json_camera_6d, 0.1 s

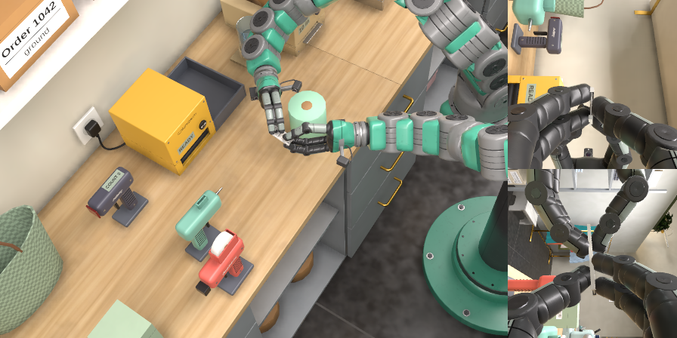R 53 -93 1539, 14 84 -53, -7 -52 -85, 0, tips 0 -7 145, 12 7 147, -12 8 146. L 84 -70 1523, -100 6 3, -6 -53 -85, 0, tips 0 7 145, 12 -8 146, -12 -8 146. Camera 1516, -13 -51 -85
{"right": {"position": [0.053, -0.093, 1.539], "rotation": [0.988, -0.156, 0.019, -0.066, -0.524, -0.849], "gripper": 0.000, "thumb": [0.000, -0.007, 0.145], "index": [0.012, 0.007, 0.147], "middle": [-0.012, 0.008, 0.146]}, "left": {"position": [0.084, -0.070, 1.523], "rotation": [0.037, 0.848, -0.529, -0.063, -0.527, -0.848], "gripper": 0.000, "thumb": [0.000, 0.007, 0.145], "index": [0.012, -0.008, 0.146], "middle": [-0.012, -0.008, 0.146]}}

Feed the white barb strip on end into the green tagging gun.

{"right": {"position": [0.053, -0.093, 1.539], "rotation": [0.988, -0.156, 0.019, -0.066, -0.523, -0.850], "gripper": 0.000, "thumb": [0.000, 0.012, 0.134], "index": [0.012, -0.010, 0.138], "middle": [-0.012, -0.007, 0.139]}, "left": {"position": [0.084, -0.070, 1.523], "rotation": [0.037, 0.848, -0.529, -0.062, -0.527, -0.848], "gripper": 0.000, "thumb": [0.000, 0.008, 0.145], "index": [0.012, -0.009, 0.146], "middle": [-0.012, -0.009, 0.146]}}
